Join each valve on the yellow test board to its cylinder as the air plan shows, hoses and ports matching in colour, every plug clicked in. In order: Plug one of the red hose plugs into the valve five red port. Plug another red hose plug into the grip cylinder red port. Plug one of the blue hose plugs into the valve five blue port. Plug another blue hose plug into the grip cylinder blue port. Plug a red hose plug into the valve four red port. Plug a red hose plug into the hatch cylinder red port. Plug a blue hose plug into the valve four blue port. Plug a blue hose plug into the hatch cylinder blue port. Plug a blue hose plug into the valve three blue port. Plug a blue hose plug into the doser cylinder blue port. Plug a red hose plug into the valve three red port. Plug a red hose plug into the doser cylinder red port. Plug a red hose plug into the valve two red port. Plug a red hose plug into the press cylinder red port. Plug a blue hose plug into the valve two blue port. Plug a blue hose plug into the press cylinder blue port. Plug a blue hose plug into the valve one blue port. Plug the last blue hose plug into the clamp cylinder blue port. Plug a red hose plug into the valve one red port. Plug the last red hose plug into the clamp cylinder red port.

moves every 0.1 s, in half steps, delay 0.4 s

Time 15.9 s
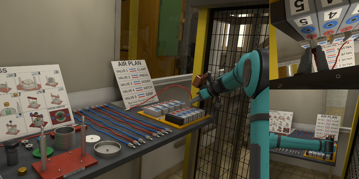C513 R581584542445560558428501431012

R499522499
R499526499
R499524499
R499516499
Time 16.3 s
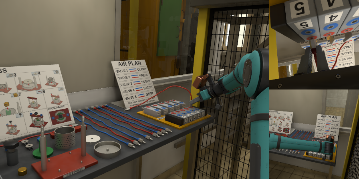C513 R581585542444558559428500431012

R499502499
R499492499
R499488499
hold
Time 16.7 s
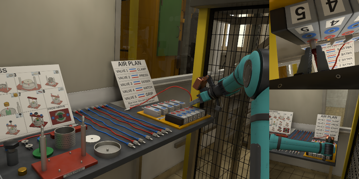C513 R581586542443558559428500431012

hold
R501494496500500500500
hold
hold
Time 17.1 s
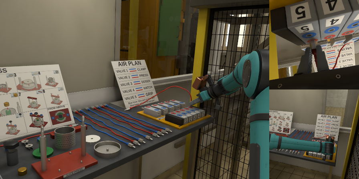C513 R581586542444560557428499430012

hold
R500496497
hold
hold
hold
R500496497500500500510
R500496497500500500507
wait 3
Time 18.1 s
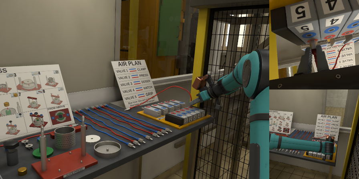C513 R581586542444560557428499430012

R507484490503500500500
R517462477
R509442459501494499500
R488434444500484494500
R454436438497476492500
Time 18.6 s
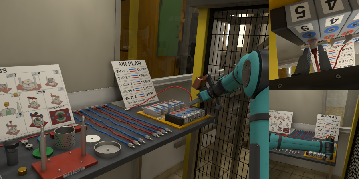C513 R581586542444561557428499430019

R425440439497468489500
R406448444497464487500
R399452452497462487500
R398466479495462486500
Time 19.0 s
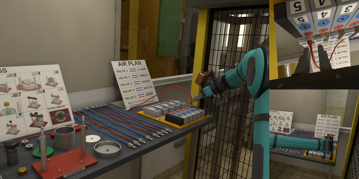C513 R581577535442561554432501426019

R400480512496462486506
R401496543495462487500
R405506561495464489500
R408508567496466489500
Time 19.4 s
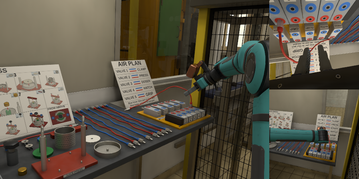C513 R564567525437567539451505413019

R411510570497466490500
R408512567498466490500
R406518561498466488500
R402526548498466488500
